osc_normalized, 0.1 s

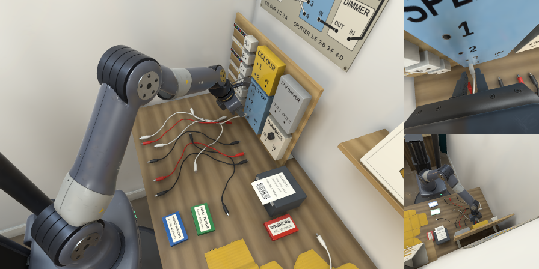R 637 307 97, 55 1 -83, 2 -100 0, 21. Base. Camera 267 -258 719, 24 61 -76, 94 -33 2

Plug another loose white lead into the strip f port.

[-0.113, 0.030, 0.051, 0.001, 0.014, 0.109, 0.63, 0.000, 0.000, 0.000]
